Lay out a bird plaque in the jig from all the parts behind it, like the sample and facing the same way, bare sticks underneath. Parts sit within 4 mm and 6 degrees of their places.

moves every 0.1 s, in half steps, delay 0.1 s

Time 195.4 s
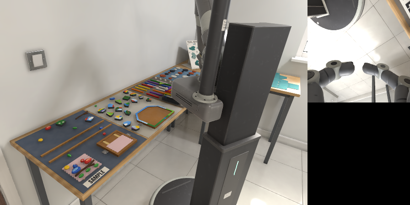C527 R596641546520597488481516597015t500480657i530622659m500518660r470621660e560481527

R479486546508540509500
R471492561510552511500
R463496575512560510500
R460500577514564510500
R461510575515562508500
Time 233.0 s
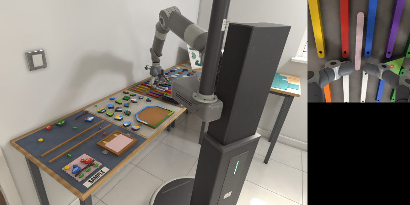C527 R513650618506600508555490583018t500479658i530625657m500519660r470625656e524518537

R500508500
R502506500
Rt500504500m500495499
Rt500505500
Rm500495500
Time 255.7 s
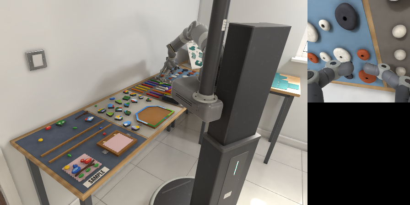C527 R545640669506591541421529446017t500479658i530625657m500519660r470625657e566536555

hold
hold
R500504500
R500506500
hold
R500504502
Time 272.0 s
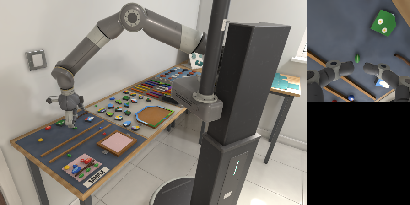C527 R404643465500600505486495599016t500479658i530624657m500519661r470622659e482513461

R502534500
R502532500
R500520502498500502500
R502512502
R502508500
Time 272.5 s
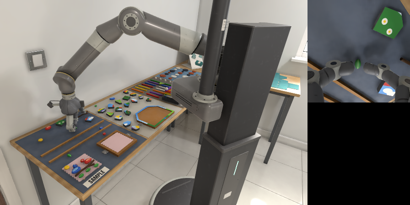C527 R404649465499600505487495599016t500479658i530624657m500519661r470622659e481517461

hold
R500500500
Rt500504500m500495500r500502498
Rt500505500m500494500
Rt500505500
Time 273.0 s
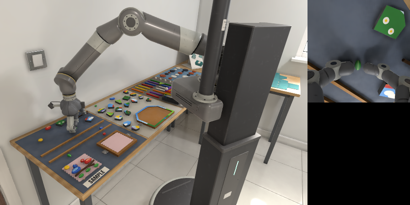C527 R404650466498600505487495599015t500480658i530624657m500518661r470622659e480517462

Rt500504500m500494499
Rt500504500m500494499
Rt500499500m500499500
Rt500500499i500498502m500498498r500502498
R500500500i500495504r500500499
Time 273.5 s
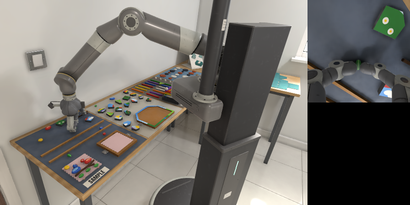C527 R404650466498600505487495599005t500484659i530624657m500512661r470621660e480517462

R500498500t500502499i500494505m500497499r500499500
R500494500i500494505
R500492500r500502498
R500488500i500497502
R500486500
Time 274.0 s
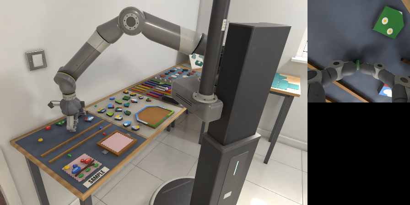C527 R404649466498600505487495599005t500484658i530618663m500512661r470615665e481517462

R500490500
hold
hold
R506482497500494500500
R515464492500488500500
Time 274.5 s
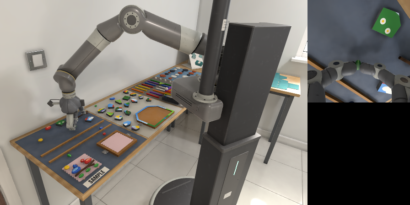C527 R404647465498600505487495599005t500484658i530616664m500512661r470615665e481515461

R537454478500480500500
R561460462500474498500
R579472449500470498500
R592486441500466498500
R596496440500466498500
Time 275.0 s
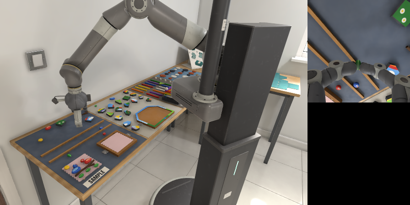C527 R416638457498600504466495594005t500484658i530616664m500512661r470615665e489500459

R594500440500466498500
R595500438500466498500
R594498440500466498500
R596500440497466496500
R594502440497466496500
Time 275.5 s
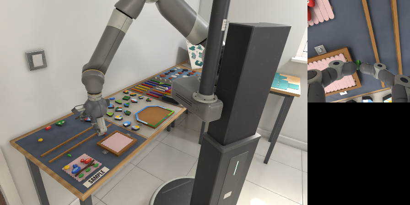C527 R443637440496600503437495578005t500484658i530616664m500512661r470615665e499486453

R586510446500468498500
R577518449500472498500
R557528464499478496500
R531532481500484498500
R513522494500492500500
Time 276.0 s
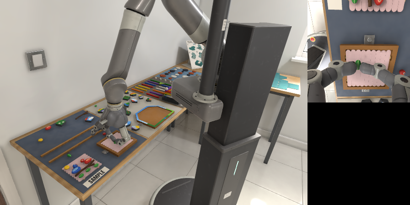C527 R465641426498600502418497556005t500484658i530616664m500512661r470615665e503482444

hold
R500500500
hold
R500500500500500498500
R500502500497500496500
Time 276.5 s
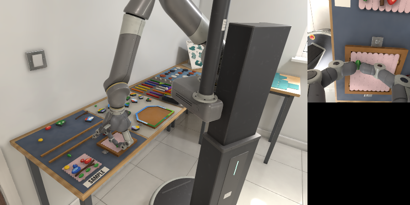C527 R467644425497600502416497553005t500484658i530616664m500512661r470615665e502484442

R500506502495500495500
R500512502
R500514502
R500512498
R500508500t500501499m500498499r500504497
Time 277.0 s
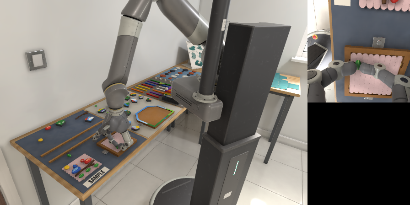C527 R467646426501600499415501553005t500484658i530616664m500512661r470615665e500486446

R500504500m500499500r500501499
Rt500499500m500501500r500501500
Rt500498500m500503500r500499501
Rt500497500r500499501
Rt500498500m500503500r500499500
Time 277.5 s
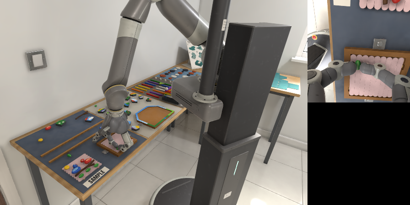C527 R467647425500600499415501553006t500483658i530616664m500513661r470616664e499487445

Rt500500499i500505497r500504496
Rt500501500i500507495r500506495
hold
Ri500502498r500506495
Ri500503497r500505496
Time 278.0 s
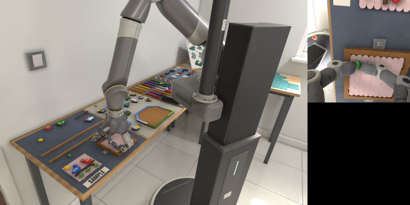C527 R467647425500600499415501553010t500482658i530622660m500515661r470617664e499487445

R500496500500502500500r500505496
R496480501500510500500i500505496
R488462498500522500500t500496500m500504500r500505495
R458456491502542502500e516484499
R424462482502560502500t500497500i500501499r500504496e504500485
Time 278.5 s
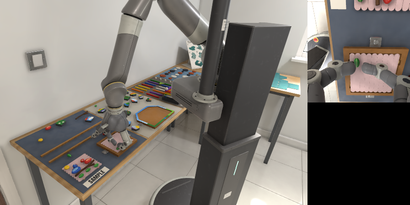C527 R465643425500600499420501561011t500482658i530624658m500516661r470621660e501484446

R401478477502570502500e487520470
R393492477502574502500
R391498477504574501500
R391500475504574501500r500505496
R395506474502572502500
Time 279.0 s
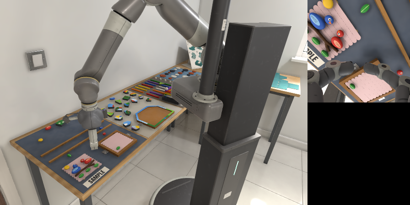C527 R439637420500600503475498597017t500479658i530625657m500519661r470621660e497491437

R403514477502568502500r500503497
R427522485502554502500m500500499
R456528491503536504500
R479518497501518504500
R494504499500506502500
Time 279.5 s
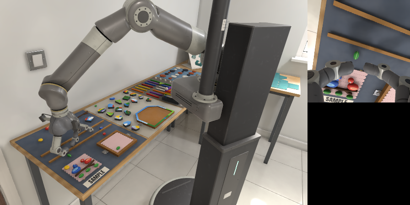C527 R417642414502600505532494595017t500479658i530625657m500519660r470625657e489510428

hold
hold
R502516500
R502532502498496502500
R502532502
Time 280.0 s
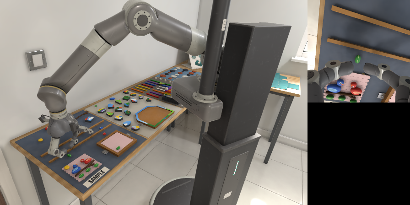C527 R416644414502600505535495594017t500479658i530625657m500519660r470625657e488512427

R502522500
R502514500
R500508500
hold
hold
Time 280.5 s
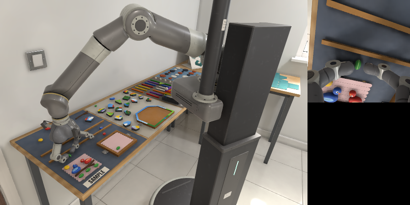C527 R416650414501600505533495594017t500479658i530625657m500519660r470625657e487515427

Rt500504500m500496500
Rt500505500m500495500
Rt500505500
Rt500504500m500495500
Rt500504500m500495500
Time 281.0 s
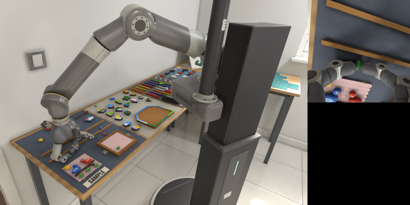C527 R416650414501600504533496594008t500483658i530625657m500515660r470625657e487515427

Rt500504500m500495500
Rt500499499m500499500
Rt500500498i500497503m500498498r500497503
Ri500496504r500494505
Rt500502499i500496504m500497499r500494505
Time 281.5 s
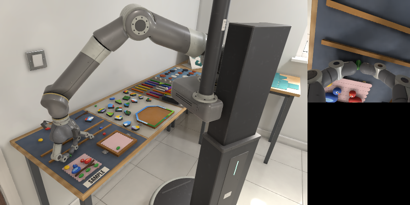C527 R416650414501600504533495594005t500484658i530624658m500512660r470624658e487515427

R500496500
R500494500r500496503
R500492500i500499501
R500488500
R500486500
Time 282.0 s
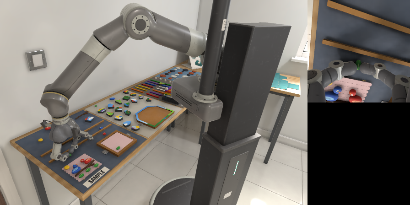C527 R416649414501600504533496594005t500484658i530619662m500512661r470617663e487514427

R500490500
hold
hold
R507482503500490500500
R519462507500476500500
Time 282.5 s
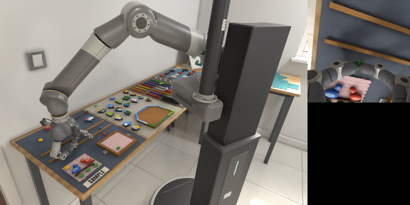C527 R416647414501600504532495595005t500484658i530619662m500512661r470616664e488513427

R546456519500460500500
R574462531500448498500
R593476540500440498500
R606490544500436498500
R610498543500434498500e533440553
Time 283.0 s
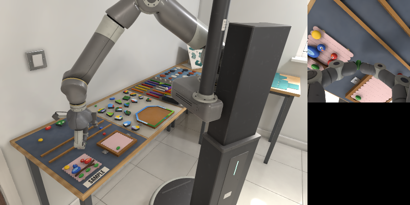C527 R434638422499600504486496599005t500484658i530619662m500512661r470616664e495495434

R608500543500434498500e531448554
R609500545500436498500e532454548
R608500543499436496500e529460542
R604506542499438496500
R591516538500444498500
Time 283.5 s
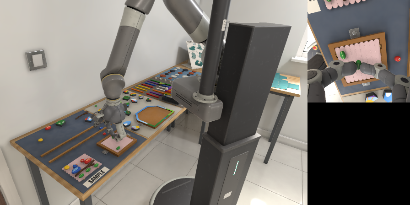C527 R464638434497600502429496570005t500484658i530619662m500512661r470616664e505480447

R565526528500456498500
R539530516500468498500
R520522509500484498500
R507506503500496498500
hold
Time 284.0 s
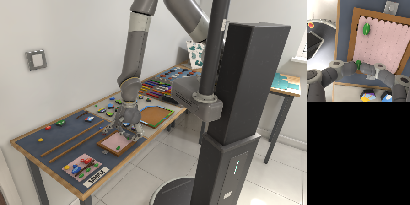C527 R477644439497600501411497545005t500484658i530619662m500512661r470616664e505480450

hold
R498504498502500500500
R498508500
R500512500
R500514500500502500500
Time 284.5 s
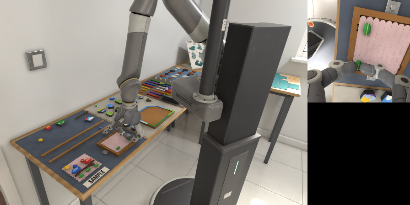C527 R477645439498600501410497544005t500484658i530619662m500512661r470616664e504481450

R500512500
R500508500t500501500
Rm500499500
Rt500499500m500501500
Rt500498500m500503500
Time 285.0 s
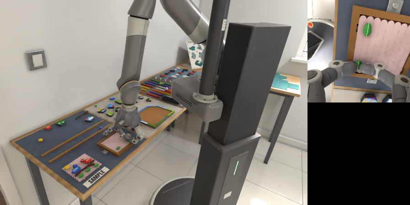C527 R477647439498600501411498545005t500484658i530619662m500512661r470616664e502483448

Rt500497500
Rt500498500i500501499m500503500r500502499
Rt500500499i500503497r500505496
Ri500504496r500506495
Rt500501500r500505495
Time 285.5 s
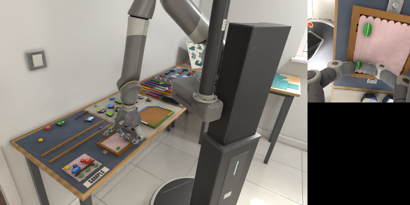C527 R477647439498600501411497545010t500482658i530618662m500515660r470619662e502483448

Rr500504496
Ri500503497
R500498500i500506495r500502499
R498484502500510500500
R493468505500524500500t500496500m500504500
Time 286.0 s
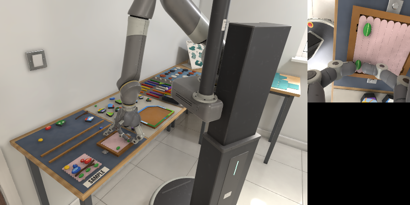C527 R477647439498600501411498546010t500483658i530619662m500516661r470625657e502483448

R474464512500542502500t500494500m500505500
R453468522500560502500t500495500
R438480530502572500500i500501499
R430490533502574500500
R428496532500574502500
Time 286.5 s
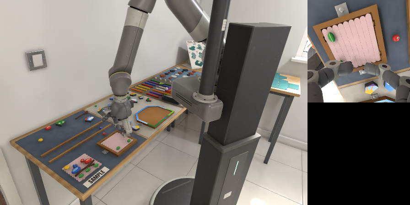C527 R466639445499600503447496585020t500478658i530624658m500520661r470625657e506479451

R428500534500574502500
R433506535502574500500
R436510531502568500500
R453516522502554502500
R472520515502538502500e481526495
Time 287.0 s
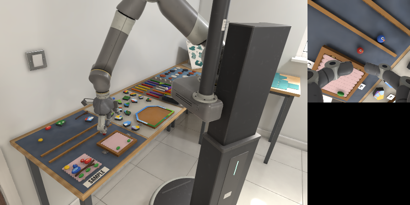C527 R447640454502600504513495599020t500477658i530623658m500521661r470625657e499486450

R487512506500520502500
hold
hold
R502500500
R500504500
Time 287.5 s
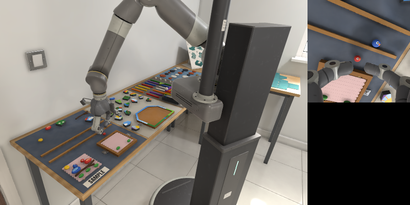C527 R444643455501600505526495596020t500477658i530623658m500521661r470625657e496490450

R502518500
R504532499502500502500
R502530500
R502520500
R500512500
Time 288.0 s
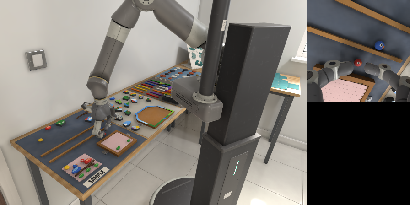C527 R445648455501600506526494596020t500477658i530623658m500521661r470625657e494493448

R500508500
R500504500
hold
Rt500505500m500495500
Rt500506500m500494500
Rt500506500
